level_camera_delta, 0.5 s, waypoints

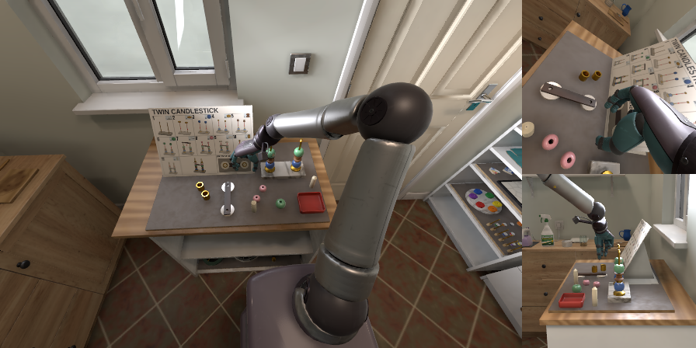R -60 609 513, 0 100 0, -98 0 20, 53, tips 14 13 124, 24 81 126, 7 81 126, -10 41 62, -22 39 57. Base. Head -4 52. Camera 754, 0 78 62, 100 0 0

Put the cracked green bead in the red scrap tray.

R603409584500542500501t500500500i500500500m500500500r500500504l501500502 B500500500
